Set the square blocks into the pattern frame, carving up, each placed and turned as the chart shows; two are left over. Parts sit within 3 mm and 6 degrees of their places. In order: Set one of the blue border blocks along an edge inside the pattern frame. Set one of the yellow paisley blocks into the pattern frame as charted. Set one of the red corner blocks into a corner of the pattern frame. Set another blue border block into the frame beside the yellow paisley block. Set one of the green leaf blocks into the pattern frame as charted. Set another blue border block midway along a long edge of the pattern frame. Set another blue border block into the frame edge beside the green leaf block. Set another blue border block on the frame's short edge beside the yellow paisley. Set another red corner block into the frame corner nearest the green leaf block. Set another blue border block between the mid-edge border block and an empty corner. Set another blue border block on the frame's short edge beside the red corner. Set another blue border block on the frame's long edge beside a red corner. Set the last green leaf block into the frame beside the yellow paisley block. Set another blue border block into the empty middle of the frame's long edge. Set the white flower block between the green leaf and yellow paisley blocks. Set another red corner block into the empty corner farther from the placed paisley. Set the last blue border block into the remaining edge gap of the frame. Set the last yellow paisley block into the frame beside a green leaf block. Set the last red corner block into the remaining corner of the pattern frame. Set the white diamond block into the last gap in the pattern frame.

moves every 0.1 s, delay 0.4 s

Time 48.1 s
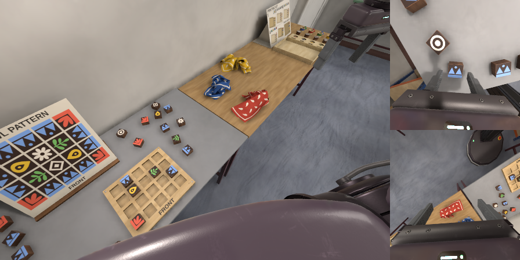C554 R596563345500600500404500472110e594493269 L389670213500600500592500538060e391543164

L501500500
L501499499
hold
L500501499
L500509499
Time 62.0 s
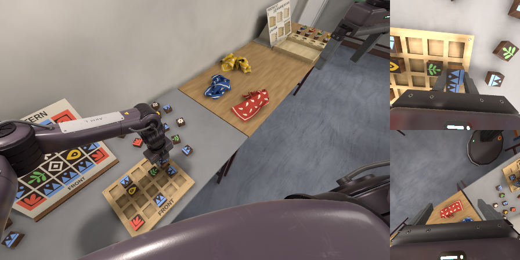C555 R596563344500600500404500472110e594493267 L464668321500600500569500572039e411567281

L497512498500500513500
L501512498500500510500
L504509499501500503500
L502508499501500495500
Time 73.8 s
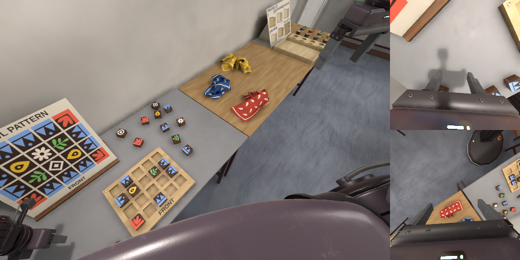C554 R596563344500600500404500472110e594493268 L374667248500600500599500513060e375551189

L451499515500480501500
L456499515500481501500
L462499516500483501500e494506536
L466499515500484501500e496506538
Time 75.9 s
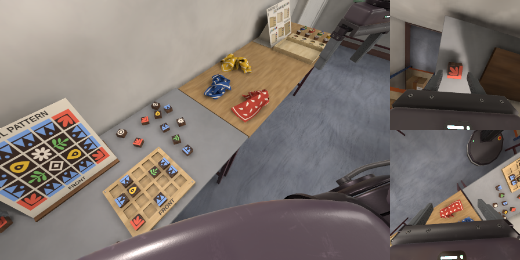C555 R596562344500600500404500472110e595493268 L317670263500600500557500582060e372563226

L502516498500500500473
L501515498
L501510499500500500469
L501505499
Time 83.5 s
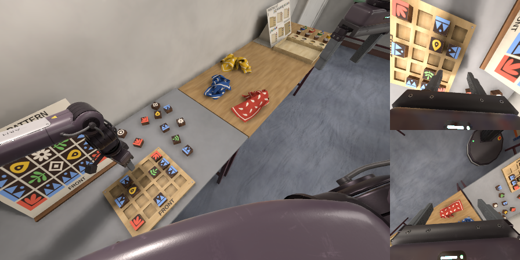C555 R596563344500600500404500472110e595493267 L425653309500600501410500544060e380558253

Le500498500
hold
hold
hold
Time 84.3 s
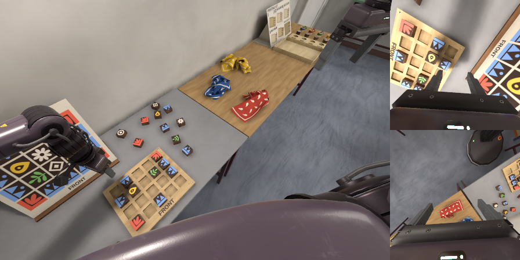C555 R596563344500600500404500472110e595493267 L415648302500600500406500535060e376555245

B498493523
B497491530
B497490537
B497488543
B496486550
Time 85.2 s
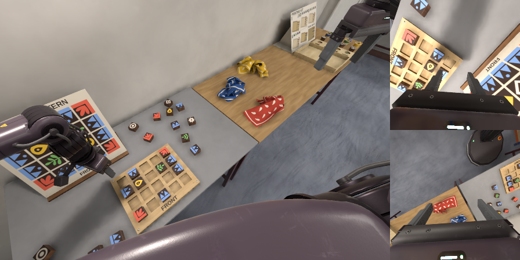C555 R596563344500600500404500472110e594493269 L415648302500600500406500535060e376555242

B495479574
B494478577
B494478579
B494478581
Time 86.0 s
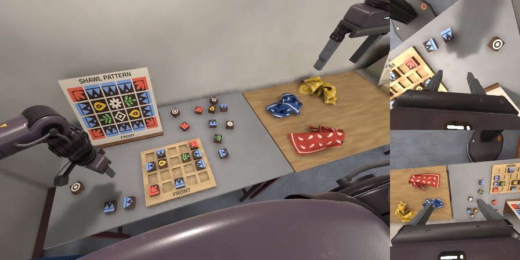C555 R596563344500600500404500472110e595493267 L415648302500600500406500535060e376555245

B494478577
B494479574
L500499498 B495480570
B495482566
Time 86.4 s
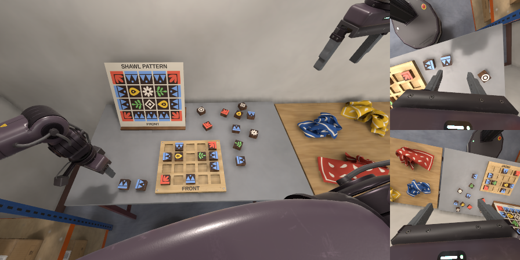C555 R596563344500600500404500472110e594493271 L415648302500600500406500535060e376555241

B495483562
B496484557
B496486551
B496488544
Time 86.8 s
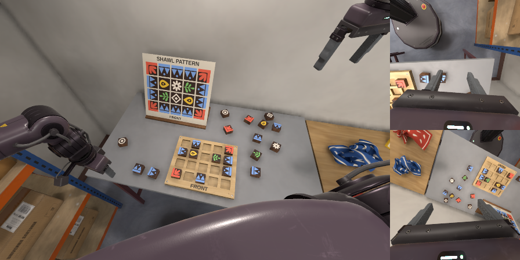C555 R596563344500600500404500472110e594493270 L415648302500600500406500535060e376555242

B497490537
B498491530
B498494522
B498496515
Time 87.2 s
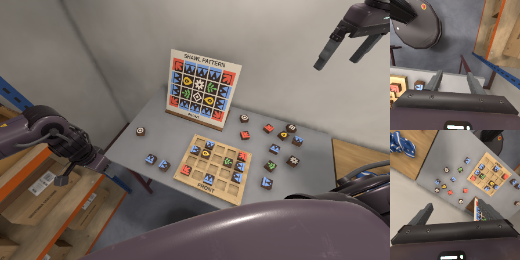C555 R596563344500600500404500472110e594493269 L415648302500600500406500535060e376555242

B499498508
hold
hold
hold
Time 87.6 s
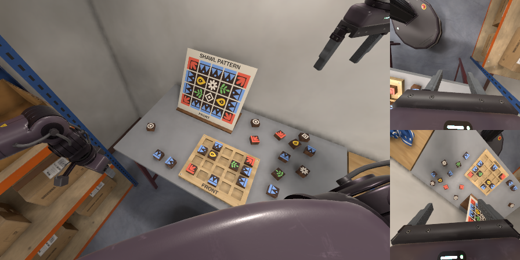C555 R596563344500600500404500472110e594493268 L415648302500600500406500535060e376555244

hold
R504500498
R512503496501500500500
R522507493502501500500
R531513490502501500500
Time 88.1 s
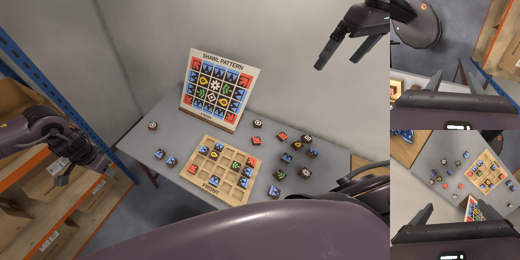C555 R596563344500600500404500472110e595493267 L415648302500600500406500535060e376555245

R539519488503501499500
R543527486
R544536483502499500500
R541545481502498500500e529529487
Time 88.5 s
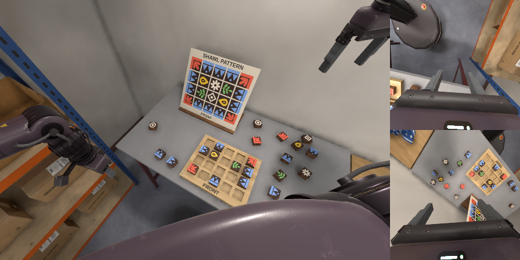C555 R601565343500600501404500473110e598494265 L416648302500600500406500535060e376555244

R534553480501496500500e529534489
R525560481500494500500e526537492
R514566484499492500500e524540497
R503569487498489500500e521542503
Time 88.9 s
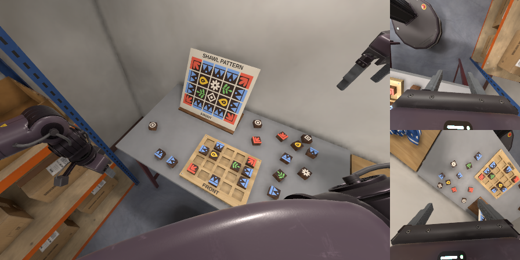C555 R622580336500600505404501472110e611505257 L415648302500600500406500535060e376555245

R492569491498487500500e517543507
R484566494498486500500e513542509
R478560497499485500500e508537514
R474551499499485499500e505534515
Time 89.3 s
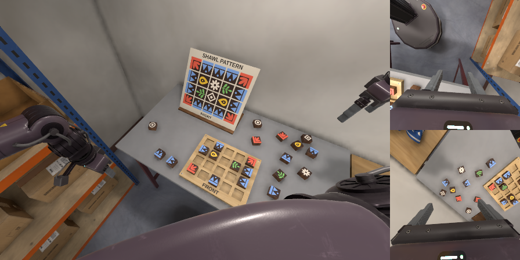C555 R631608329498600504407500462110e621523255 L415648302500600500406500535060e375555245

R472543501499485499500e502531517
R474535503500486499500e500525516
R478527502500489498500e499519514
R483518502501491498500e498513512
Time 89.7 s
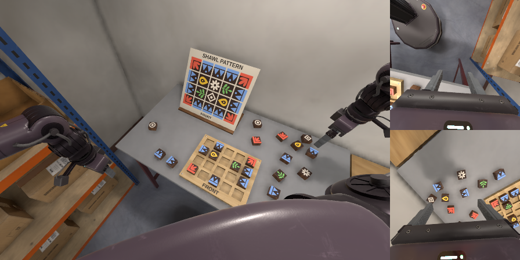C555 R625634328497600501416498445110e625536258 L415648302500600500406500535060e375555245

R488511501501494499500e499510508
R494505499500497500500
R497500499
hold
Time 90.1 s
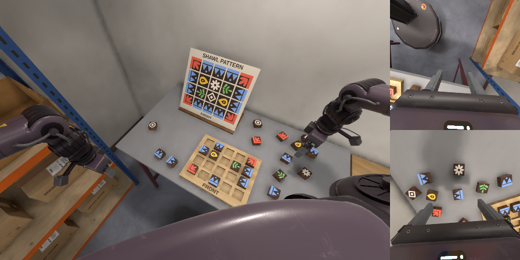C555 R613651329499600499431499428110e625547265 L415648302500600500406500535060e375555245

hold
hold
hold
R500499498
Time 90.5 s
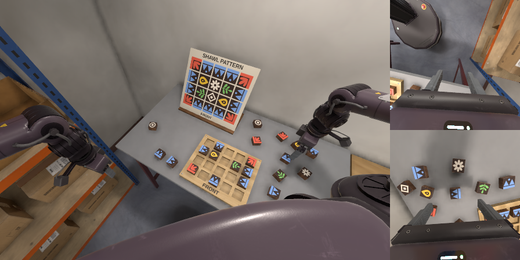C555 R611654330500600500434499425110e625549266 L415648302500600500406500535060e375555245

R499498497
hold
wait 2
R499505499500500500460
R499512499501500500460
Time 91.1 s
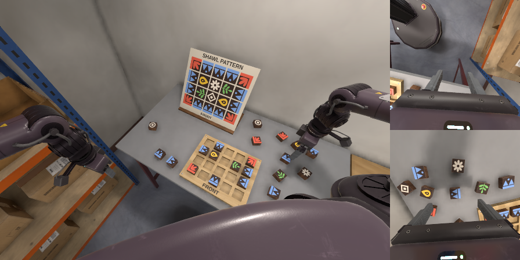C555 R611653329500600500434500425110e625548266 L415648302500600500406500535060e375555245

R499521498501500499460
R499528498
R499531499
R499528499500499500460
R499517498
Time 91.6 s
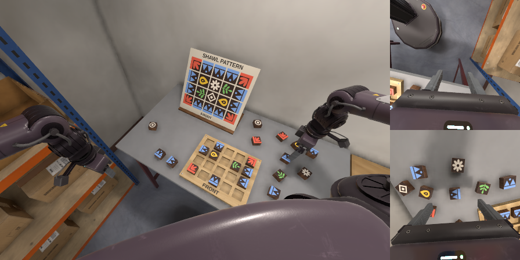C555 R611656329500600500434500425110e625549266 L415648302500600500406500535060e375555245

hold
hold
hold
hold
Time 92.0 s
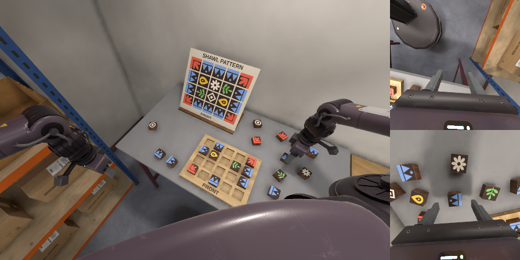C555 R610669329500600500434500425071e624554271 L415648302500600500406500535060e375555245

hold
R500508500
R500516500500501500472
R499516499
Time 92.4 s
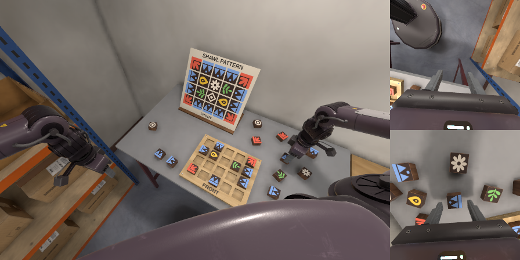C555 R610670329500600500435500424060e624555272 L415648302500600500406500535060e375555245

R499510499501500500469
R500504499
hold
R500500499
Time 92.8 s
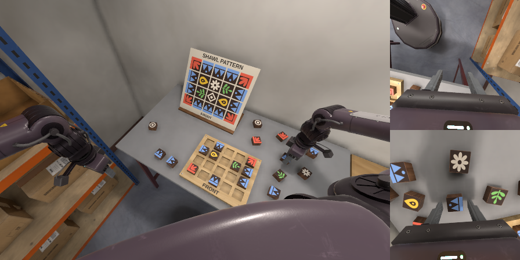C555 R611675329500600500434500425060e623557273 L415648302500600500406500535060e375555245

R500498499
R499490499
R498481499
R493475496
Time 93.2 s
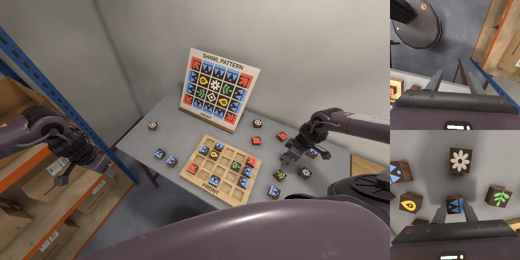C555 R611677329500600500434500425039e623558274 L415648302500600500406500535060e376555245

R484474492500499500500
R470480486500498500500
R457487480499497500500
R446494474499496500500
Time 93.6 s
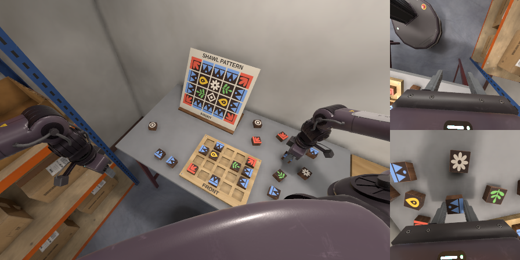C555 R609671329500600501434501425039e624554271 L415648302500600500406500535060e375555245

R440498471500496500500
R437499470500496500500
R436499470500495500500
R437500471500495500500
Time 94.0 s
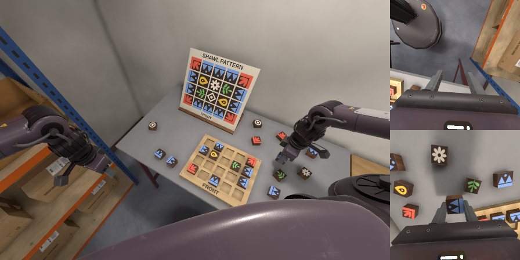C555 R592664321500600500438500422039e624552270 L415648302500600500406500535060e375555245

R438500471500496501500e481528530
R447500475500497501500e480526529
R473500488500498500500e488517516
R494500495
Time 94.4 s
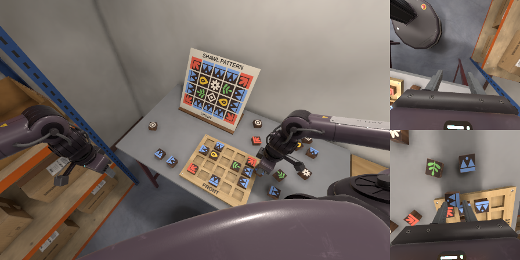C555 R564664308501600501443501418029e621561277 L415648302500600500406500535060e376555245

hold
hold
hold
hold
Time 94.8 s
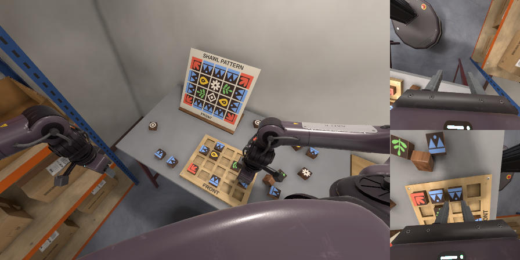C555 R550665302500600500446501416029e617568284 L416648302500600500406500535060e376555245

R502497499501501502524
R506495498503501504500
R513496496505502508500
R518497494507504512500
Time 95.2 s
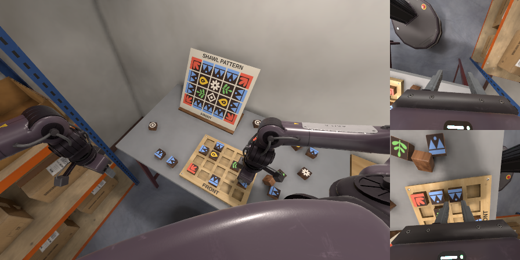C555 R550665302500600500446500416029e616568284 L415648302500600500406500535060e376555245

R522497495510505515500
R524498496512506516500
R526497497513506516500
R526497497514506517500
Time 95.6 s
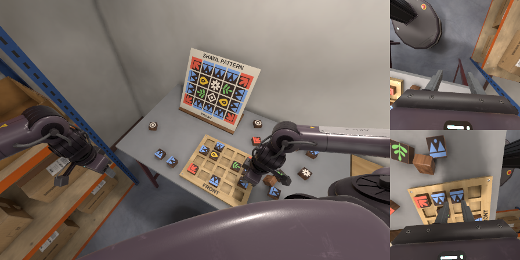C555 R555663301489599507442500418039e624556272 L416648302500600500406500535060e376555245

R527497497514506516500
R528497496514506516500
R528496496515506515500
R528496496515506515500
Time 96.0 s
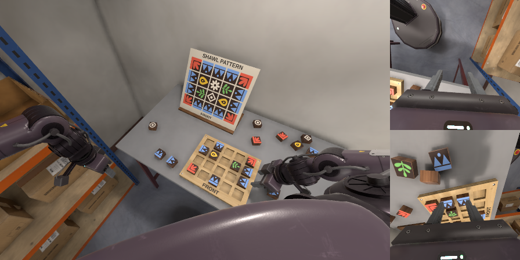C555 R564662300470592524436500423053e626540260 L415648302500600500406500535060e376555245

R525498496514506513500
R522500497513505511500
R516505498510503508500
R509508499506502505500
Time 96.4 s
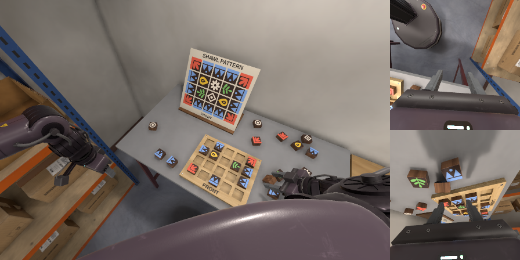C555 R578661299452573549429500430053e626536257 L415648302500600500406500535060e376555245

R503506499503501503500
hold
hold
hold
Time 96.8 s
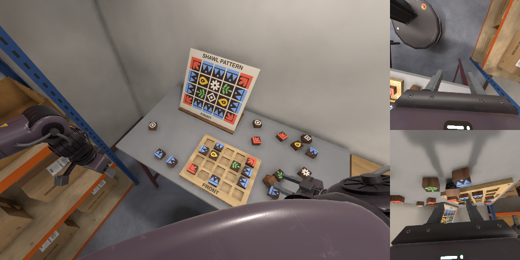C555 R586663298446559561425500434053e626548263 L415648302500600500406500535060e375555245

R496508504
R493517508
R492519509501501500500
R493516507
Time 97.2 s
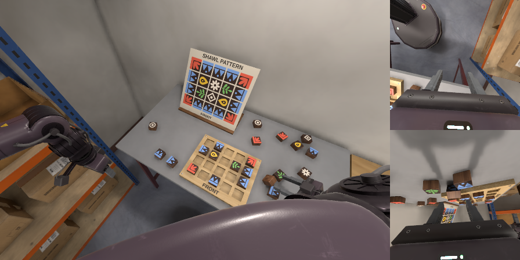C555 R586664297446557561425500434053e626550264 L415648302500600500406500535060e376555245

R494512504
R496506502500500500476
R498502500
hold
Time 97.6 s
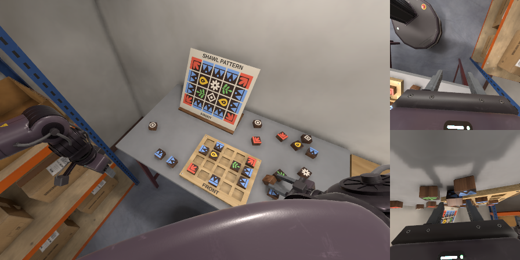C555 R583671301446557562425500434053e625556267 L415648302500600500406500535060e375555245

hold
hold
hold
R500498499
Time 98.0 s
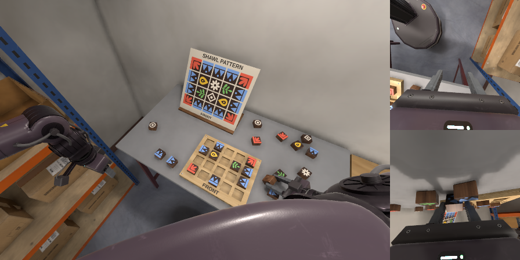C555 R582673302446557562424500434040e624560269 L415648302500600500406500535060e376555245

R500490499
R500481499500500499500
R502476499498499498500
R504475498496497497500e503461484
R508481496493494494500
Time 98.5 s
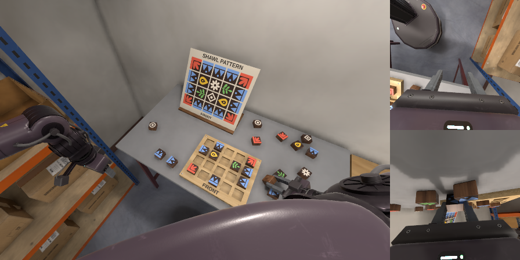C555 R582672302446557562424500434039e624559268 L415648302500600500406500535060e375555245

R511489494490491490500
R515496494488489487500
R518501493487488485500
R520503493487488483500
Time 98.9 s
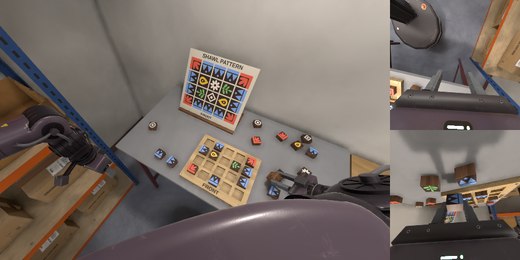C555 R584663302447562558426500432039e626547263 L415648302500600500406500535060e376555245

R521502493487488482500
R521502493488487482500
R521502493489487482500
R522501494490488481500
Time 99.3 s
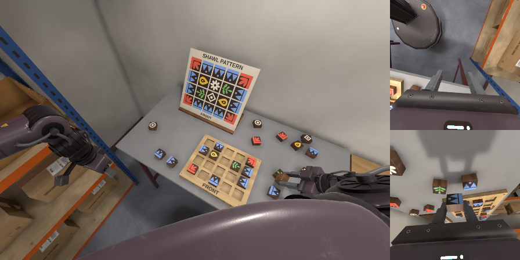C555 R591662300454581536439501421039e624532258 L415648302500600500406500535060e376555245

R522500494491488480500
R522500494492488480500
R522500495493488480500
R523499496494488479500
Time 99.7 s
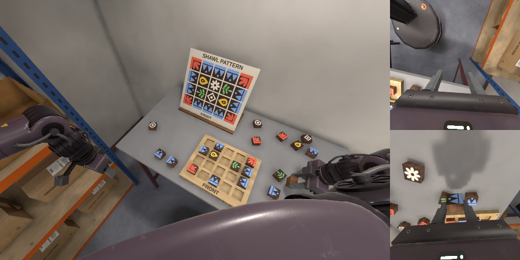C555 R600663297474596514456501410039e622526258 L415648302500600500406500535060e376555245

R523499496495488479500
R522498496496488479500
R522498497497488479500
R522498498498487479500
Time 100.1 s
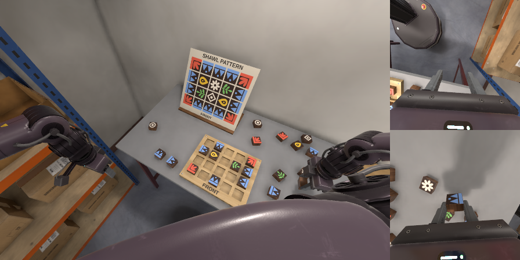C555 R612663295507600499476501403039e622528263 L415648302500600500406500535060e376555245

R522497498499488478500
R522497498501488478500
R522496500502488479500
R522496500502488479500
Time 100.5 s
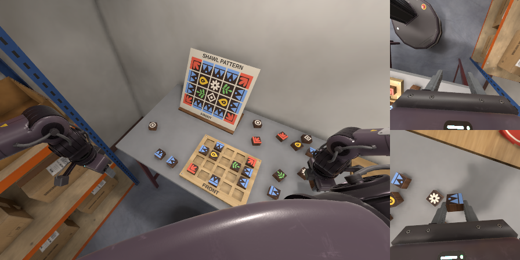C555 R621663294535594498492500400039e623532266 L415648302500600500406500535060e376555245

R521496500503488479500
R519499500504488480500
R517504500505489482500
R514514501505491485500
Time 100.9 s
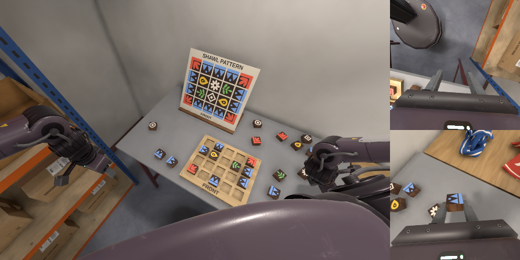C555 R632662295565575509514500401039e624544269 L415648302500600500406500535060e376555245

R510522500503493489500
R507521499502496493500
R504516499502497496500
R501509499501498498500
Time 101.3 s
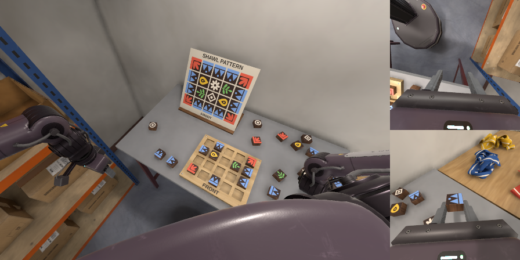C555 R639665295580554525529500404039e624556270 L415648302500600500406500535060e376555245

hold
hold
hold
R500506500501500500500
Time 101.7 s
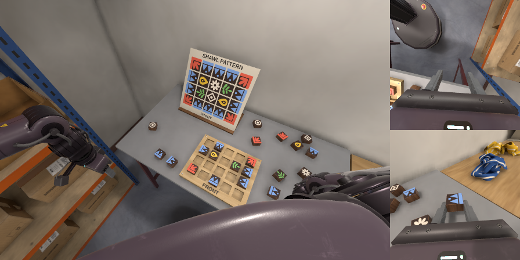C555 R641672295583547530534500406039e624562269 L415648302500600500406500535060e375555245

R500513500
R499512499
R499506498500500500513
R500502498
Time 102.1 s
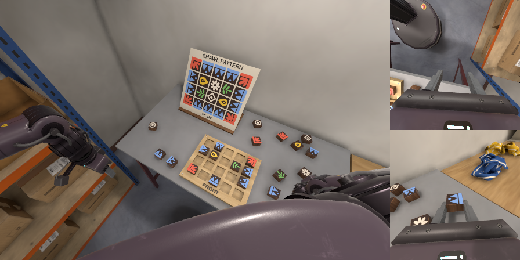C555 R642672295583547530534500406039e624561269 L415648302500600500406500535060e376555245

hold
hold
R499497499
R496486497
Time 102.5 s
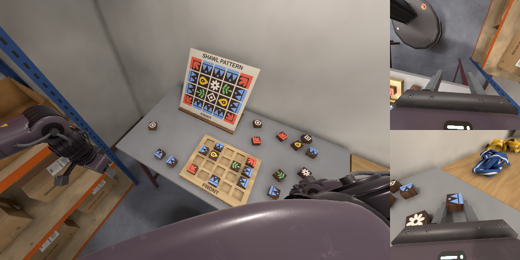C555 R641677295583547530534500406040e623566269 L415648302500600500406500535060e375555245

R493475495
R494473497
R498477499
R501482500500501502500
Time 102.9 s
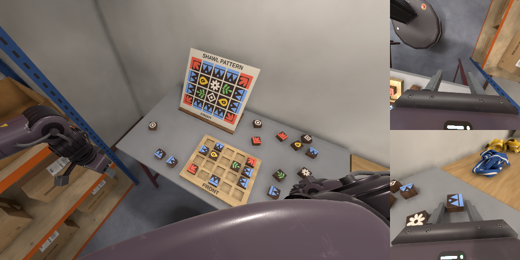C555 R641675295583547530534500406052e624564269 L415648302500600500406500535060e375555245

R502488499498501504508
R504493498496500508500
R503497499496500512500
R502500500495500516500
